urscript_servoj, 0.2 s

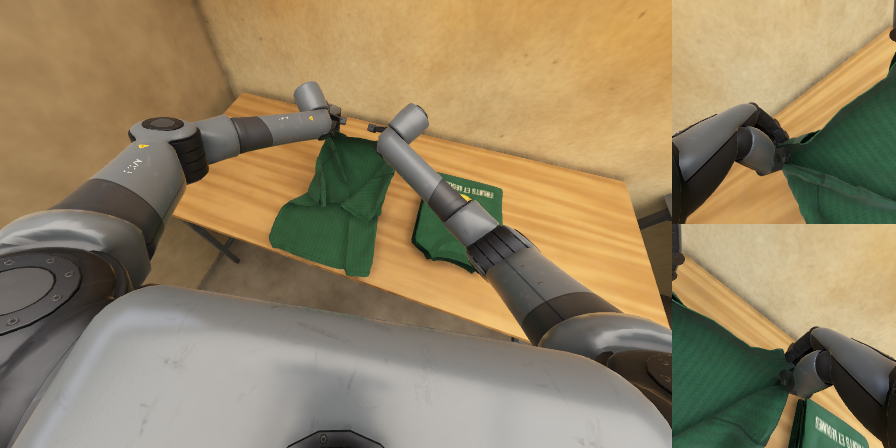R joints 42 18 -41 71 8 -68 58, 714 -94 183, 5 0 -100, 98 -18 5, 0, tips 16 50 119, 25 58 124, 6 59 125, -13 52 121. L joints 65 37 -79 65 48 -39 51, 758 122 184, 5 -1 -100, -98 18 -6, 0, tips 16 -47 120, 25 -59 124, 6 -58 124, -13 -53 121. Torso joints 797. Base. Head 9 62. Camera 114 10 732, 46 7 -88, 16 -99 0
servoj([0.7402, 0.3071, -0.7235, 1.2309, 0.1391, -1.1851, 1.0123]) # right
rq_move(255) # right
set_thumb([0.016, 0.050, 0.119]) # right
set_index([0.025, 0.058, 0.124]) # right
set_middle([0.006, 0.059, 0.125]) # right
set_ring([-0.013, 0.052, 0.121]) # right
servoj([1.1336, 0.6397, -1.3838, 1.1338, 0.8448, -0.6753, 0.8957]) # left
rq_move(255) # left
set_thumb([0.016, -0.047, 0.120]) # left
set_index([0.025, -0.059, 0.124]) # left
set_middle([0.006, -0.058, 0.124]) # left
set_ring([-0.013, -0.053, 0.121]) # left
set_torso([0.797])
set_base([0.000, 0.000, 0.0000])
set_head([0.1561, 1.0826])

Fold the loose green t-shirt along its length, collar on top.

servoj([0.7498, 0.3036, -0.7237, 1.2124, 0.1439, -1.1803, 1.0068]) # right
set_thumb([0.022, 0.074, 0.104]) # right
set_index([0.023, 0.037, 0.114]) # right
set_middle([0.006, 0.045, 0.119]) # right
set_ring([-0.013, 0.053, 0.121]) # right
servoj([1.1350, 0.6267, -1.3852, 1.1128, 0.8464, -0.6697, 0.8904]) # left
set_thumb([0.022, -0.074, 0.104]) # left
set_index([0.023, -0.036, 0.114]) # left
set_middle([0.006, -0.048, 0.119]) # left
set_base([0.000, 0.000, -0.0003])
